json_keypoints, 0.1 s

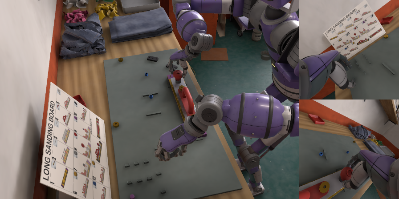R 428 -122 95, 1 1 -100, 62 -78 -1, 39, tips 14 18 124, 24 72 125, 6 72 125, -10 43 56. L 573 350 161, 0 0 -100, -100 1 0, 38, tips 15 -20 124, 24 -73 125, 6 -73 125, -10 -40 66. Base. Camera 695 856 915, -9 -71 -70, -98 19 -7
{"right": {"points": [426.7, -123.9, 214.7, 409.1, -99.1, 94.9, 446.0, -145.5, 94.6], "thumb": [13.9, 17.7, 124.3], "index": [23.8, 72.1, 125.1], "middle": [5.9, 72.0, 125.2], "ring": [-10.0, 43.0, 55.8]}, "left": {"points": [572.6, 349.4, 280.7, 543.8, 349.8, 160.6, 601.8, 349.5, 160.7], "thumb": [15.3, -20.0, 124.2], "index": [24.2, -73.0, 125.3], "middle": [6.5, -73.1, 125.2], "ring": [-9.8, -40.0, 66.0]}, "base": [0.0, 0.0, 0.000]}

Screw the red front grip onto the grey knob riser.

{"right": {"points": [427.1, -122.6, 213.7, 420.9, -101.3, 93.7, 434.2, -143.7, 93.8], "thumb": [17.4, 35.8, 121.3], "index": [22.7, 64.1, 124.1], "middle": [5.9, 64.7, 122.9]}, "left": {"points": [573.1, 349.7, 279.7, 544.2, 350.0, 159.6, 602.3, 349.6, 159.7], "thumb": [15.4, -19.9, 124.2], "middle": [6.5, -73.2, 125.1], "ring": [-9.8, -40.4, 65.6]}, "base": [0.1, 0.0, 0.000]}
